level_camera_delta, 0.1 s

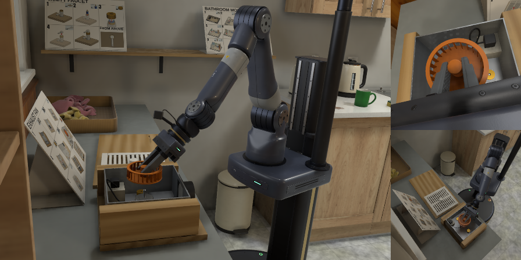R -118 443 984, -67 69 -29, -39 1 92, 23. Base. Camera 593, 2 31 95, 100 -6 0

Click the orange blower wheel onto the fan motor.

R502518496502499498477 B500500500
